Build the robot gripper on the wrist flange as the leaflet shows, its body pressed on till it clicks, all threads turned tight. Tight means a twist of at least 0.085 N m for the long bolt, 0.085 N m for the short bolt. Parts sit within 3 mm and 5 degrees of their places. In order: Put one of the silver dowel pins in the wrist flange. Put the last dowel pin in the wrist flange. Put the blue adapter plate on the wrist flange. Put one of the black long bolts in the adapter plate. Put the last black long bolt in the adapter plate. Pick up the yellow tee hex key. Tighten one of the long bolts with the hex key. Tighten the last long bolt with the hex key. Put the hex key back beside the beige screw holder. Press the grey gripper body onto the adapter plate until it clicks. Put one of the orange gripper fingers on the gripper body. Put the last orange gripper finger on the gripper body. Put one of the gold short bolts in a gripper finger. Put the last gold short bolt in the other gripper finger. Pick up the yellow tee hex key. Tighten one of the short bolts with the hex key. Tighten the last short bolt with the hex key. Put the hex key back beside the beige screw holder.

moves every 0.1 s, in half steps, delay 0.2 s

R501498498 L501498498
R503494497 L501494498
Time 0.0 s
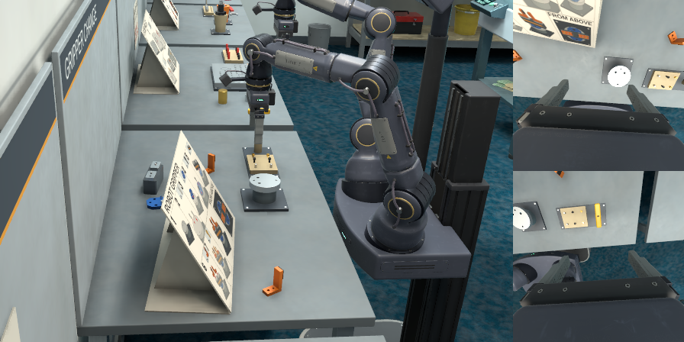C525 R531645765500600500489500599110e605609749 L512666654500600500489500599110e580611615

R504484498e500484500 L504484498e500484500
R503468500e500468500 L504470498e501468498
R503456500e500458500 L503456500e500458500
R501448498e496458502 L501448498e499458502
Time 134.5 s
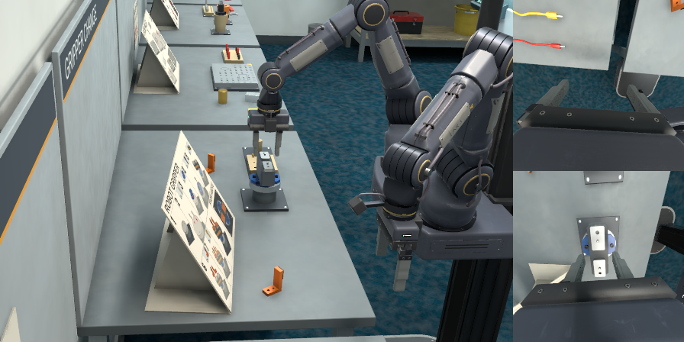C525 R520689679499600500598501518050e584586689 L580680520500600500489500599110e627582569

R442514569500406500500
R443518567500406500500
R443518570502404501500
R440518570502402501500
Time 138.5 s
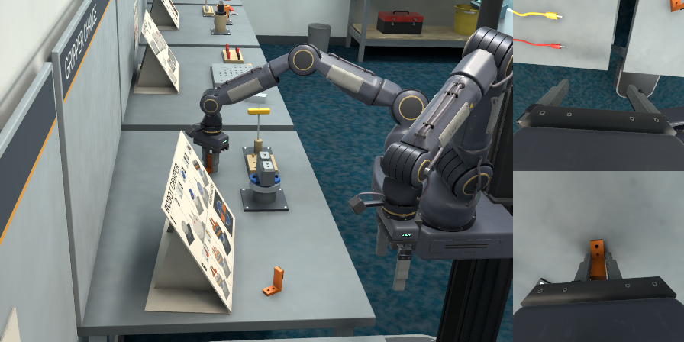C525 R478728725500600500421500562022e548632723 L580680520500600500489500599110e627582569

hold
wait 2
R502478501
R502456501
R504430498
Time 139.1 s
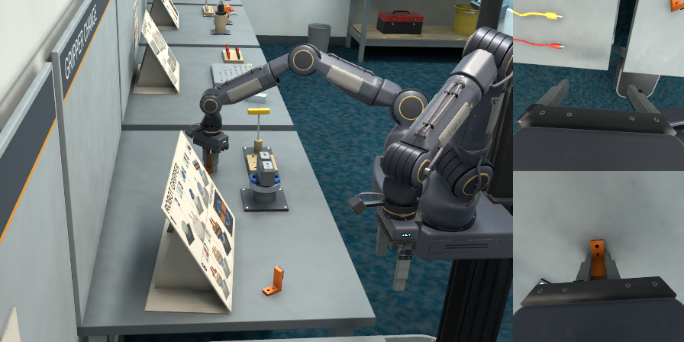C525 R478728725500600500421500562022e547632722 L580680520500600500489500599110e627582569

R508416494500498500500
R518410481500492500500
R531412466500484500500
R545430447500478500500
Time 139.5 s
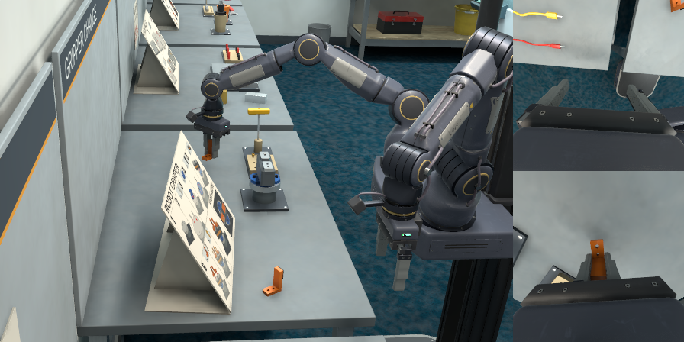C525 R479713724500600500421500561022e551624722 L580680520500600500489500599110e627581569

R556450434500472500500
R562462427498468499500
R565468424498468499500
R565472424501468498500
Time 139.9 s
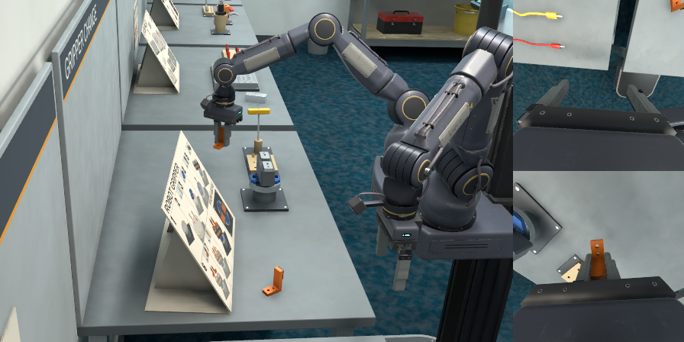C525 R489699711499600500411499545022e559609720 L580680520500600500489500599110e627582569

R563472423500468500500
R563472425500468500500
R565472424498468499500
R565472424498468499500
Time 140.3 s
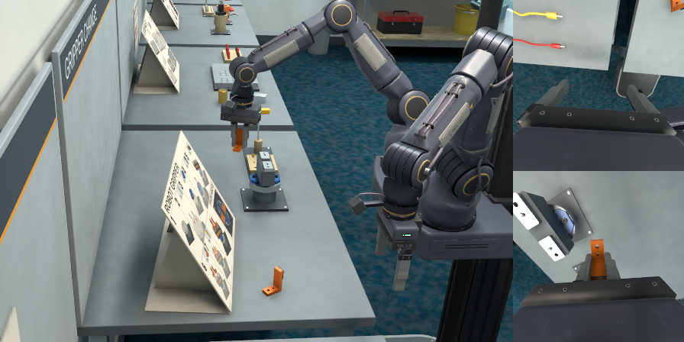C525 R503693695499600500403499522022e568598717 L580680520500600500489500599110e627582569

R565474424500468500500
R558484431501470498500
R549498442501474498500
R531516466498484499500
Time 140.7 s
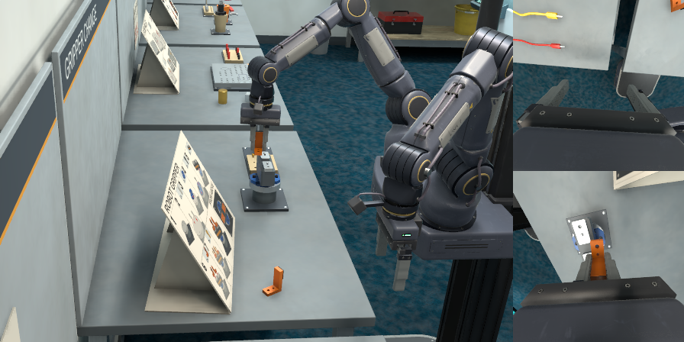C525 R517688678499600500400499498022e576591714 L580680520500600500489500599110e627582569

R513524488
R503518500
R500506503
hold
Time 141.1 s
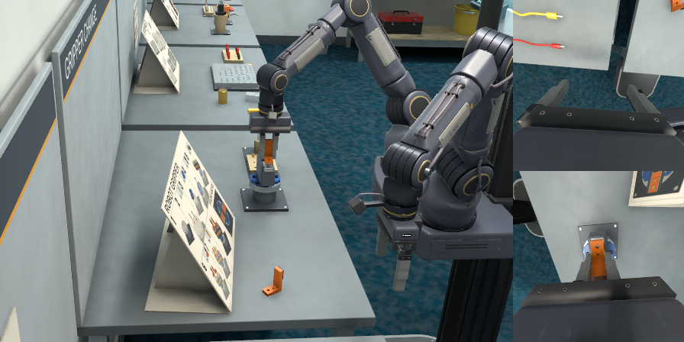C525 R522691672500600500401500488022e576591712 L580680520500600500489500599110e627582569

hold
hold
R502502504
R502504504
R502506504
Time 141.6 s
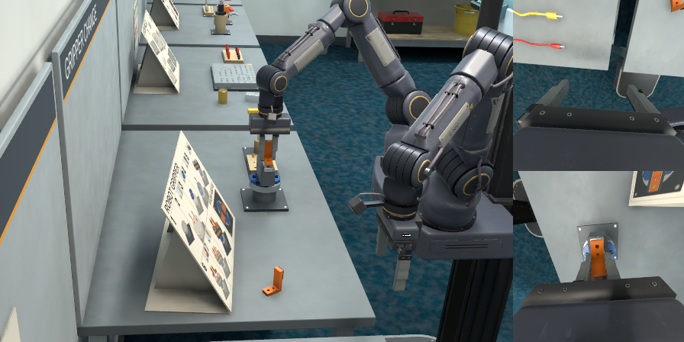C525 R522691672500600500401500489022e575591712 L580680520500600500489500599110e627582569

R502508501
R502508501
R502508501
R502506501
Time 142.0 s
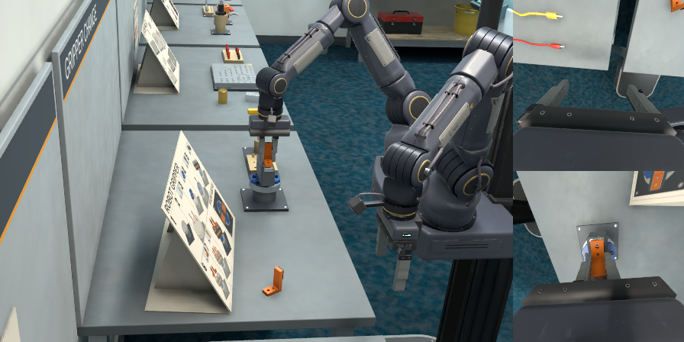C525 R522693672500600500401500489022e575591711 L580680520500600500489500599110e627582569

R502506501
hold
hold
R502498501
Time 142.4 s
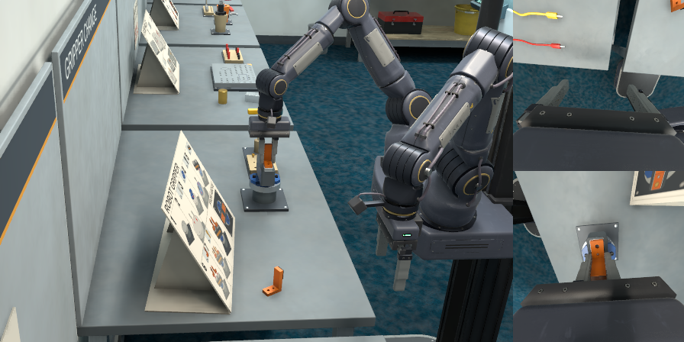C525 R522694672500600500401500489022e574592711 L580680520500600500489500599110e627581569

R502498501500500500511
L502498501
hold
hold
hold
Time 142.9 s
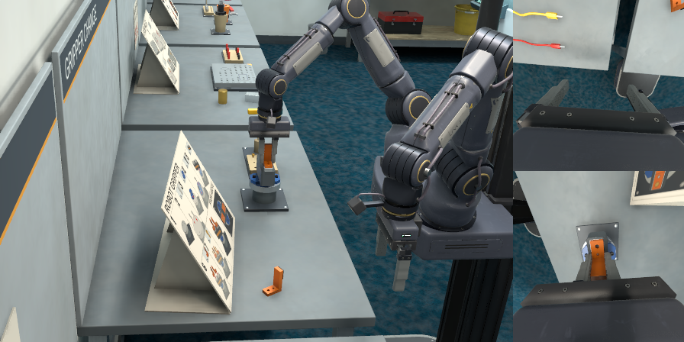C525 R522694672500600500401500489022e574592711 L580680520500600500489500599110e627582569

hold
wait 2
R503478503 L487506515500496500460
R503454503 L471514531500490500460
R502426501 L453522549500486500460
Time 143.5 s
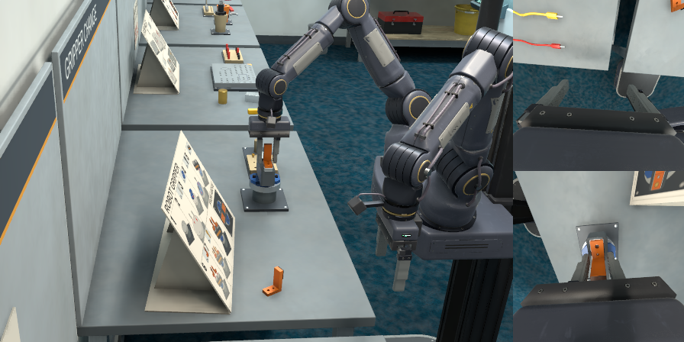C525 R522694672500600500401500489033e574592711 L580680520500600500488500599110e627582569

R504412508500502500500 L438528563500482500500
R513428540500512500500 L430534569500478500460
R520458575500526500500 L428536573499478502460
R526486596500534500500 L428534573499478502471
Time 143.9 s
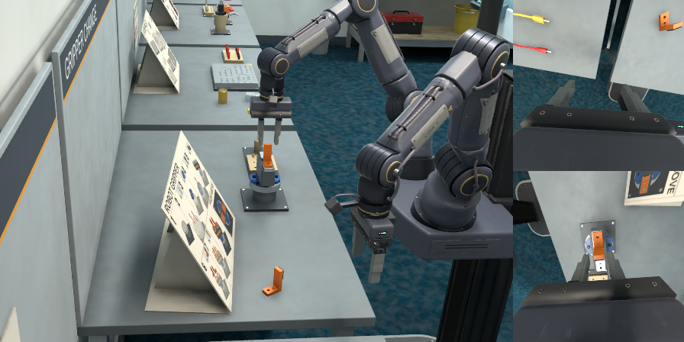C525 R522678674500600500400500490033e581588714 L568686531501600500476500597080e621582569

R528500606500538500500 L427534574502478501500
R530508607500538500500 L426534571502478501500
R530508607500538500500 L425536573499476502500
R530508604500536500500 L429534571499476502500
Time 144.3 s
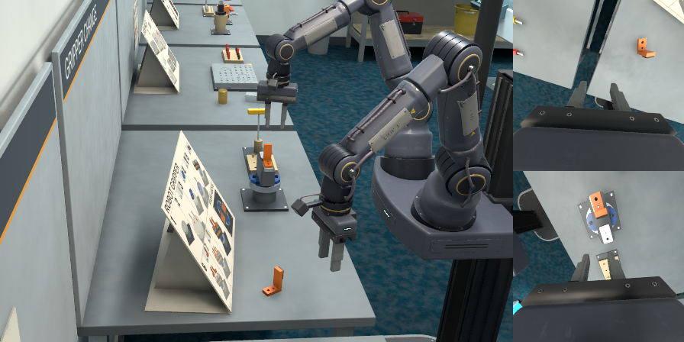C525 R527675694499600500401500516033e592584722 L552694547501600500460500592044e609585572

R528508603500538500500 L430536569502478501500
R528506606501538498500 L433538564502480501500
R528506606501538498500 L442540556499482502500
R528508606500538500500 L463540537499488502500
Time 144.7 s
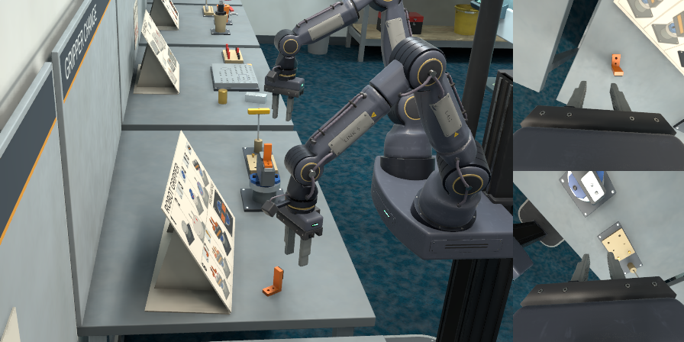C525 R533677717499600500410500543033e601582728 L535702562500600500445500584044e593590578

R528508603500538500500 L486534517
R528506597500536500500 L499518502
R526506590502532501500 L501506498502500501500
R521504568502524501500
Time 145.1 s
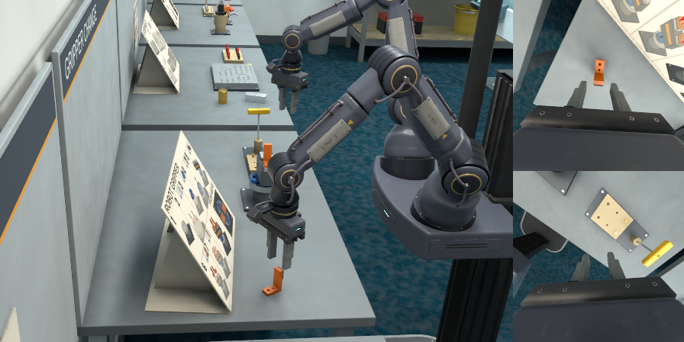C525 R539679740500600499426500567033e606582731 L528710568500600499439501579044e583596583

R514502546501516498500
R507500522501508498500
hold
hold
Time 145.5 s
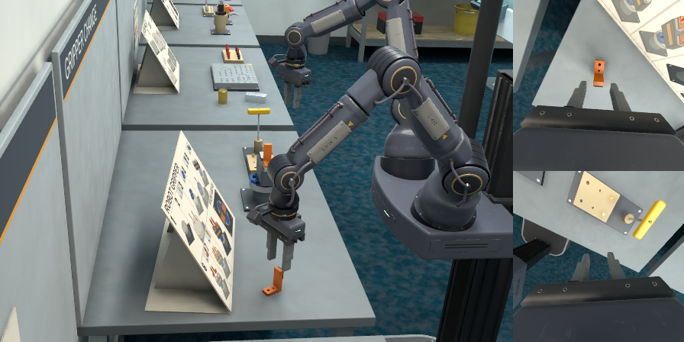C525 R542680753500600500437500578033e607582733 L528710568500600500439500579044e583597582

hold
L503498500
hold
R503498497 L504498498
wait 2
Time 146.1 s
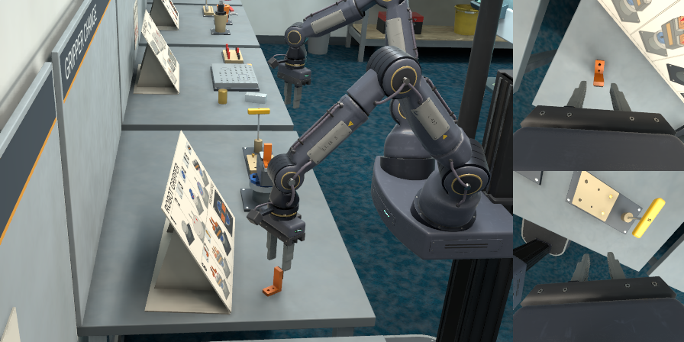C525 R542680753500600500438500578033e607582733 L528710568500600500439500579044e583597582

hold
L498514499500502500500
L496530499
R501500498 L497546500
L500556500
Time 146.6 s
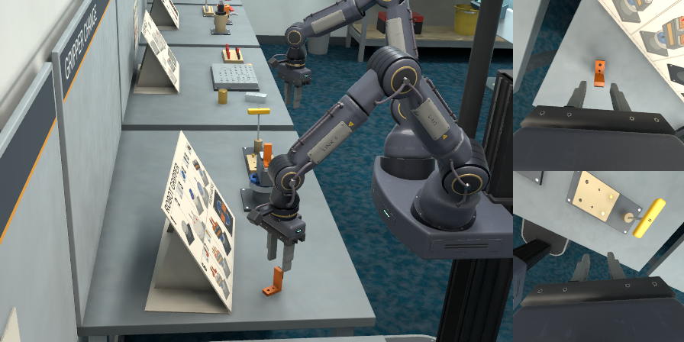C525 R542680753500600500437500578033e607582733 L528711568500600500440500580044e582597582

L503552500
L503544500
L501532498
L500522500
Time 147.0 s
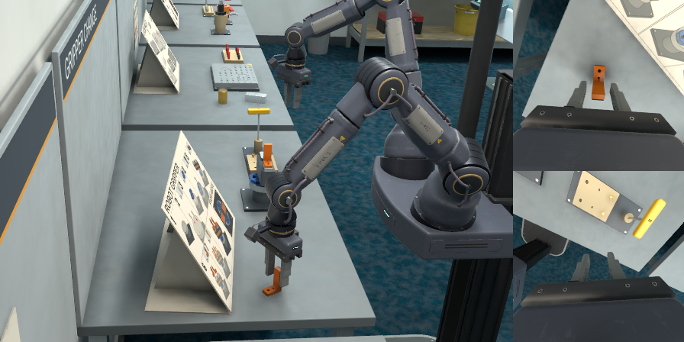C525 R542680753500600500437500578033e607582733 L528721568500600500440500580044e576603581

L503512500
hold
hold
L501498498500500500460
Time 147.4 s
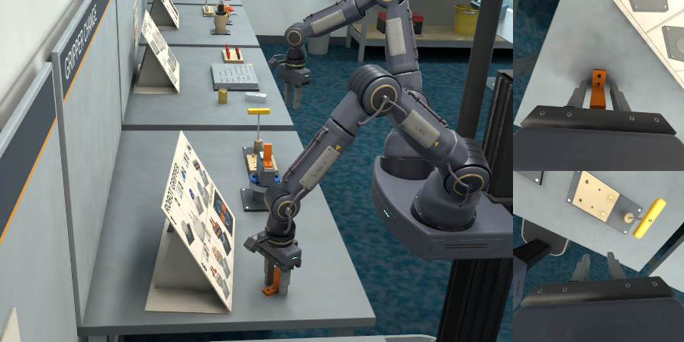C525 R542680753500600500437500578033e607582733 L528728568500600500440500580044e573607581

L501498498500500500460
L501498498500500500460
L503498500500500500461
hold
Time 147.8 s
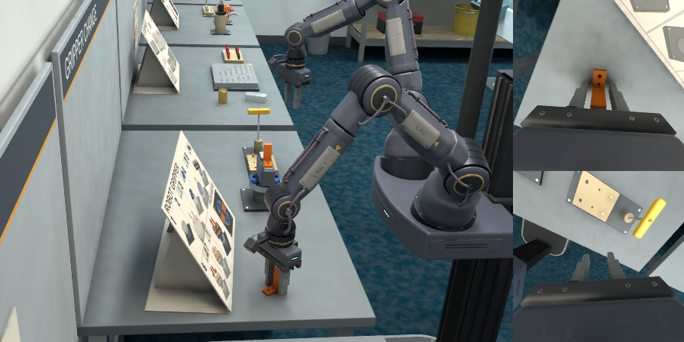C525 R542680753500600500437500578033e607582733 L528728568500600500440500580032e573607581

hold
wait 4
R514498517500506500500 L502478501500502500500
R527498536500514500500 L499458507500504500500
R541498556499520502500 L500442531500516500500
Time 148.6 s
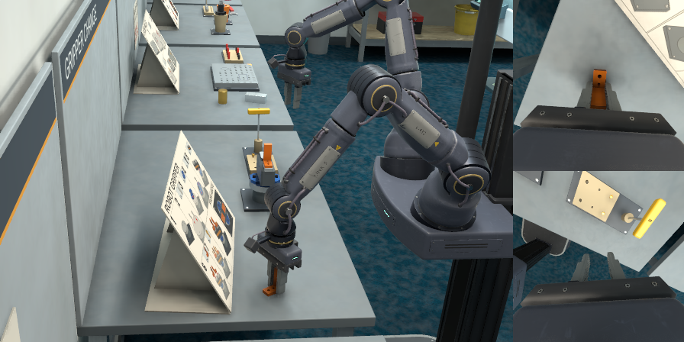C525 R542680753500600500437500578033e607582733 L528728568500600500440500580021e573607581

R546500566499522502500 L499436560500530500500
R540498558500520500500 L499440581500542500500
R527498539501514498500 L498446592500548500500
R514498520 L496448597500550500500
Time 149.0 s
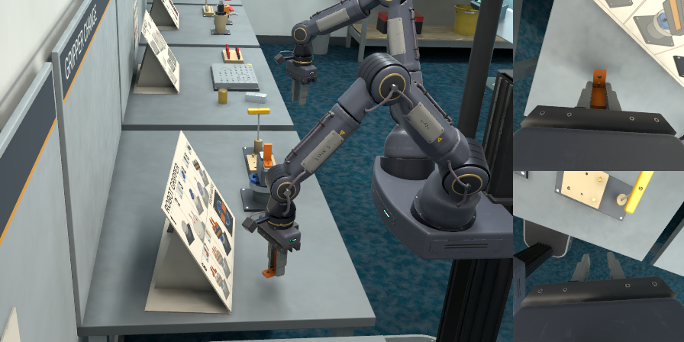C525 R549680764499600500448500586033e610582734 L527717575500600500450500587021e579600584

R506500505500502500500 L498448595500550500500
L498450595501552498500
L496450594501550498500
L496450594500550500500
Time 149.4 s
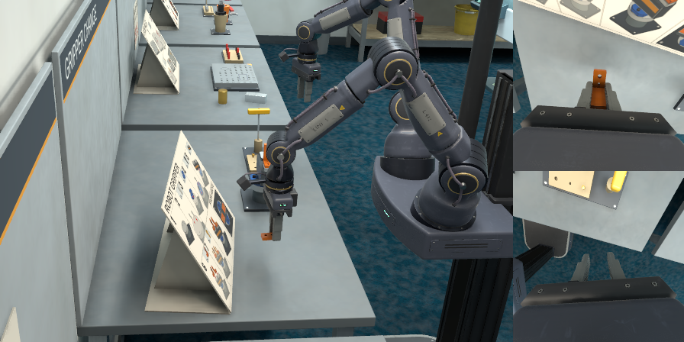C525 R553680769500600500454500589033e611582734 L526706595500600499485501599021e584593591

L498448595502550501500
L499450594500550500500
L498450592500548500500
L495450593500548500500
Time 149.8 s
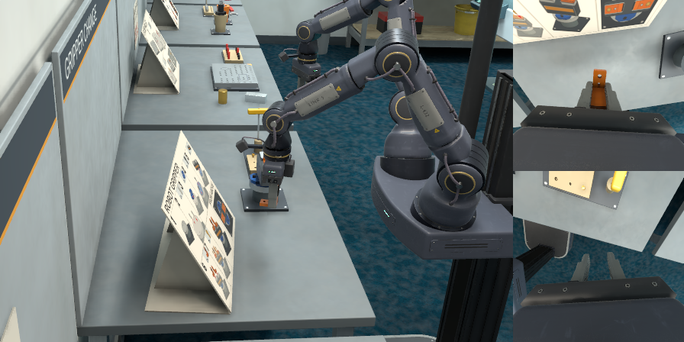C525 R553680769500600500454500589033e611582734 L525696614500600499519501598021e586591597

L496450594502550501500
L499450594501550498500
L498448595500550500500
L496450591500548500500
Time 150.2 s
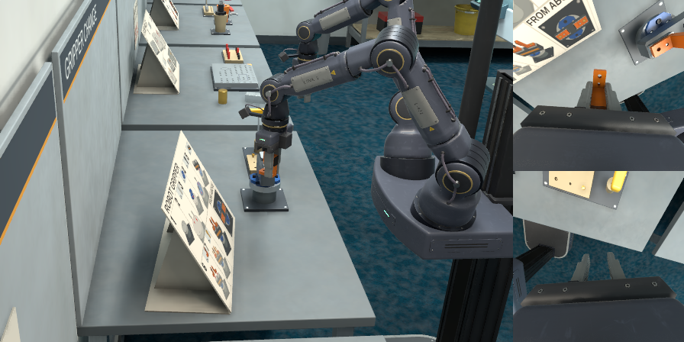C525 R553680769500600500454500589033e611582734 L524684637500600500557500582021e586591603

L496448594502550501500
L498450595502550501500
L498452595500550500500
L498466595500552500500
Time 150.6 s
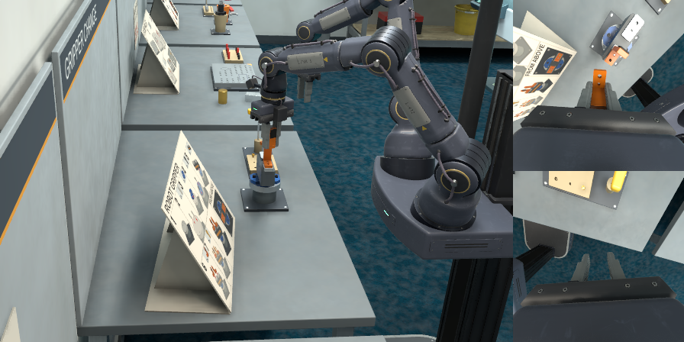C525 R553680769500600500454500589033e611582734 L522673658500600500583500555021e583594612

L497492590502548501500
L500538565502534501500
L500580537500520500500
L500596513
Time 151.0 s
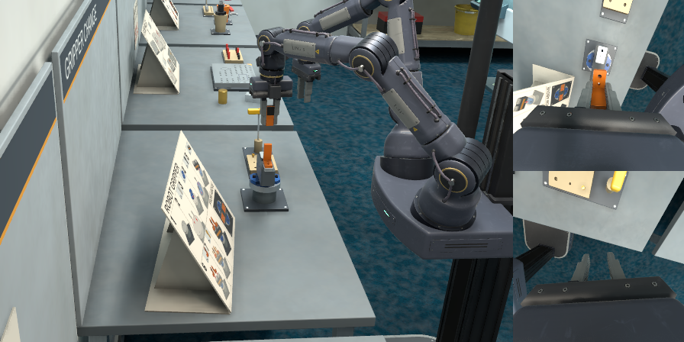C525 R553680769500600500454500589033e611582734 L521666678500600500598500521021e579601625

L502592501502502501500
L503566497
L503544497
L501520498
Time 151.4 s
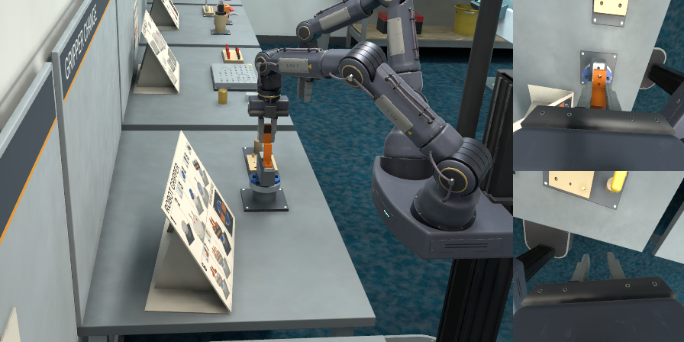C525 R553680769500600500454500589033e611582734 L521685684500600500599500511021e574608629

L503506497
hold
hold
hold
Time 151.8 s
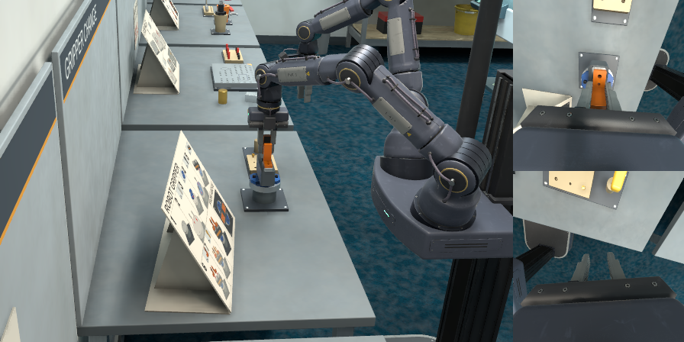C525 R553680769500600500454500589033e611582734 L521691684500600500599500511021e573610629

hold
L501500498
L501502498
L501506498
L501508498
L501510498
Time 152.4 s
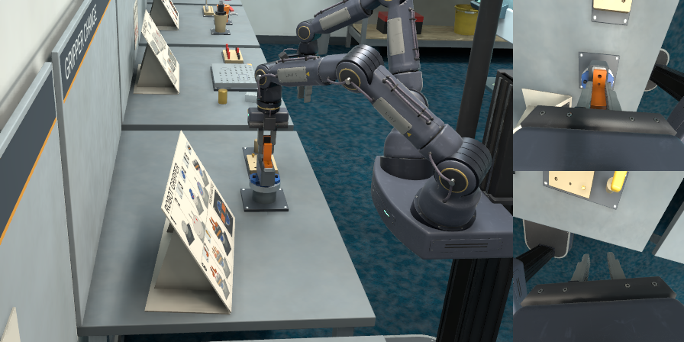C525 R553680769500600500454500589033e611582734 L521692684500600500599500511021e573610629

L503510497
hold
hold
L503500500
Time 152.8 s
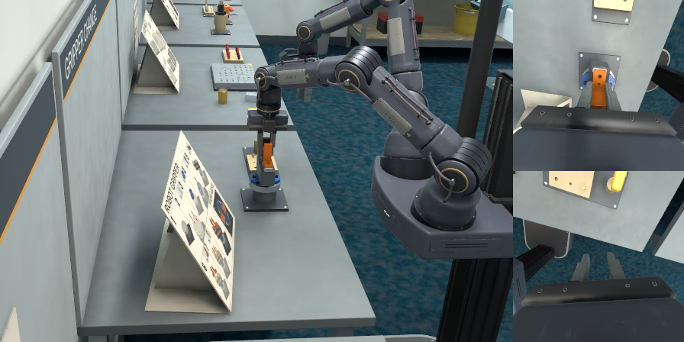C525 R553680769500600500454500589033e611582734 L521694683499600500599501512021e573611629

hold
hold
L503498500
L503498500500500500511
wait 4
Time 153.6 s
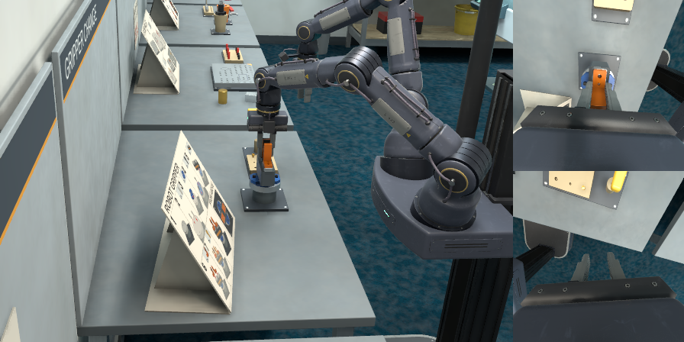C525 R553680769500600500454500589033e611582734 L521694684500600500599500512022e572611630

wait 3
L501498496
hold
hold
L503498497
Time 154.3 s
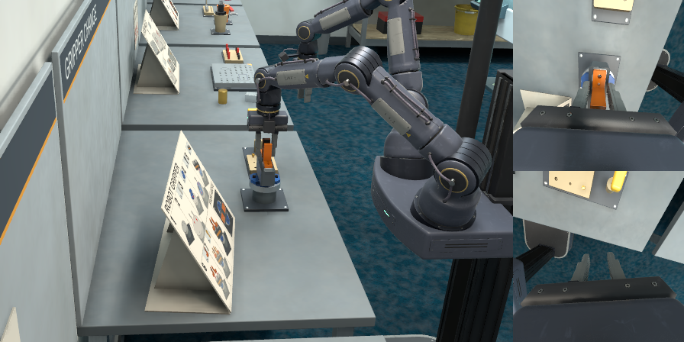C525 R553680769500600500454500589033e611582734 L520694683500600500599500512032e572611630

hold
R500498497502504501490 L503494497
R491504492502518501500 L503478497
R479514485500536500500 L501456498
R462524473500558500500 L503430500
R448532466500576500500 L504414493
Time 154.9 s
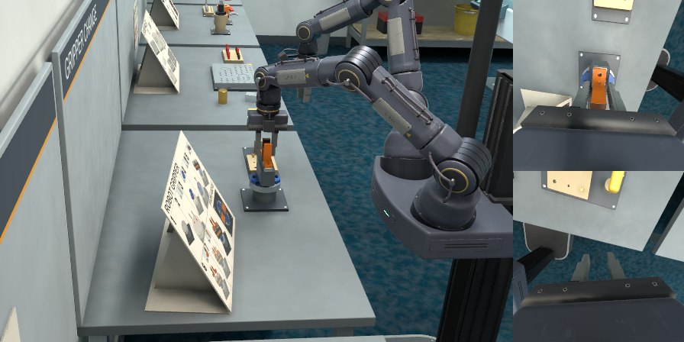C525 R552681769499600500459500591033e610582734 L521692683500600500599500512032e573610629

R441536461500590500500 L511422462500494500500
R440538459499594502500 L518450429500488500500
R438536458499594502500 L525478406500484500500
R437538460500596500500 L529494398501482498500
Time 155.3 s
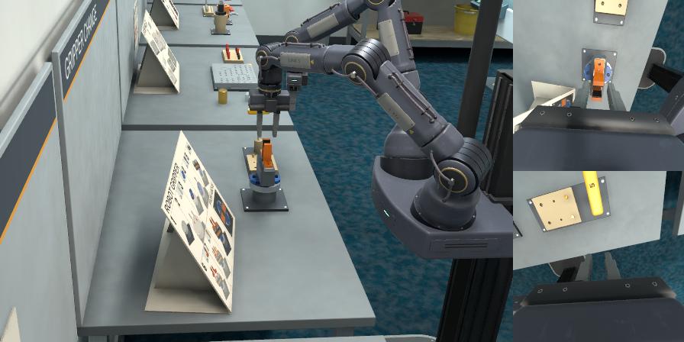C525 R541688762500600500512500599023e600584734 L521676680500600500599500513032e577604626

R437538460502598501500 L528504393501482498500
R437538460502596501500 L528506393500482500500
R437542460499596502500 L528504393498480499500
R442548464499590502500 L527502394498482499500
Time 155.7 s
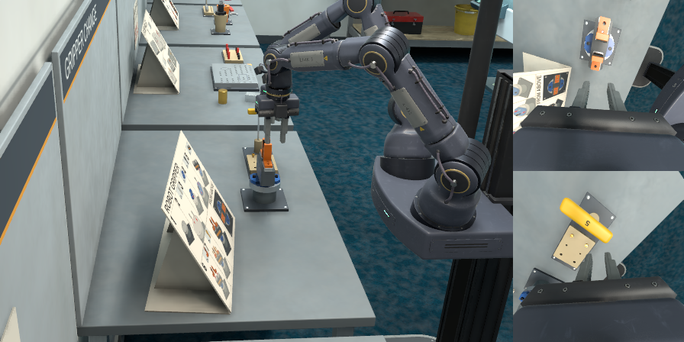C525 R527696754500600500574500568023e585589729 L526674659500600501597500525032e584593610

R454562471502572501500 L527504394500482500500
R468570478502552501500 L528504393500482500500
R486556488499526502500 L528504396498482499500
R495538496499510502500 L528504396498482499500
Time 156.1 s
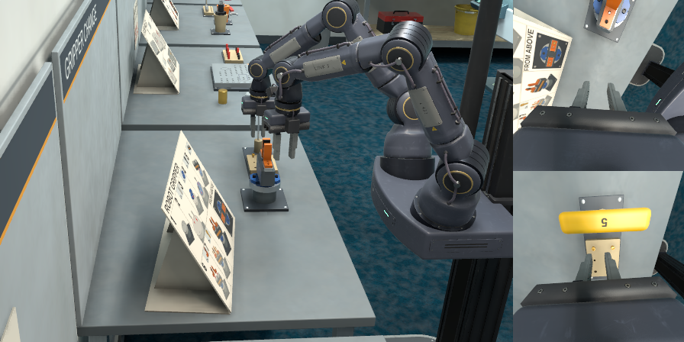C525 R515708746500600500600500510023e569598721 L532676636500600501592500539032e593587595

R501518498 L528504396500482500500
R503504497 L527504397500482500500
L528504393500482500500
L528504393498482499500
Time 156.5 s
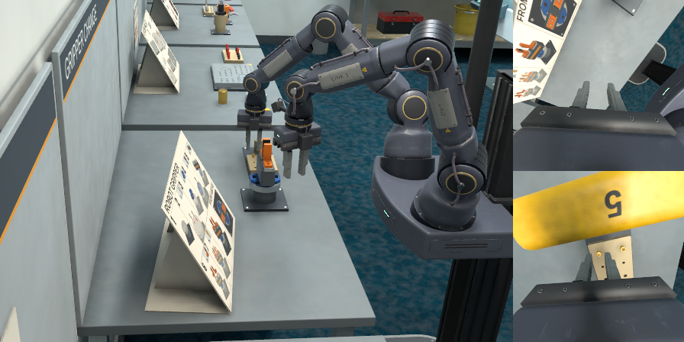C525 R512717745500600500600500497023e563604720 L538677614500600500586500551032e602583585

L527504394498482499500
L526504396500482500500
L527504394500482500500
L527504397500482500500
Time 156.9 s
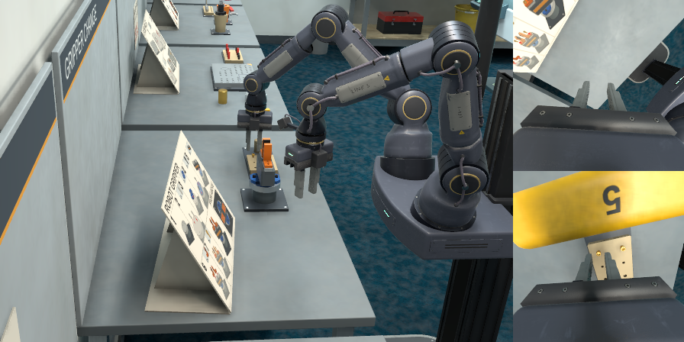C525 R512717744500600500600500497023e563604720 L543678594500600500579500561032e611582577

L528504396500480500500
L527504397497482500500
L526504401497484500500
L523504412500484500500
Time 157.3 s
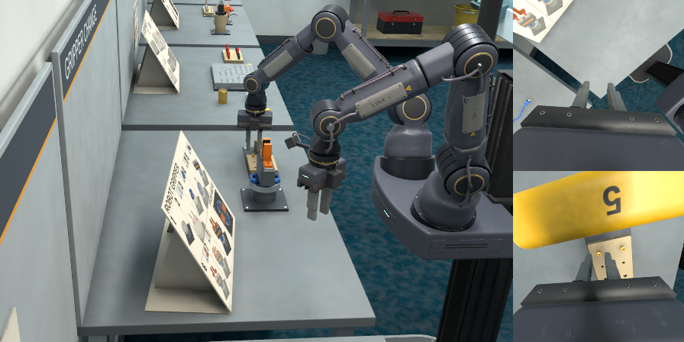C525 R512717744500600500600500497023e563604720 L549679569500600501569499573032e618582573

L519502432500488500500
L513502456500492500500
L507500480
hold
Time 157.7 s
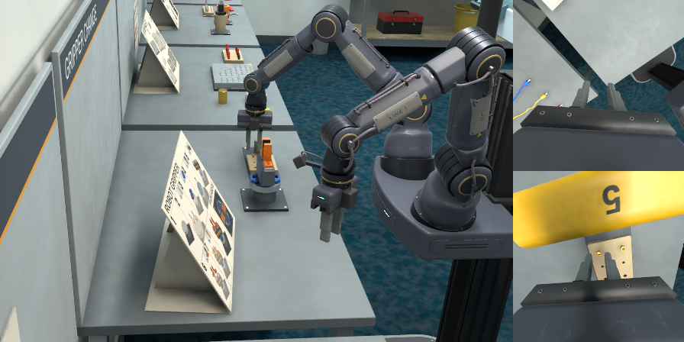C525 R512717744500600500600500497023e564604720 L554680550500600501560499580032e619583570

L502498501
hold
hold
hold
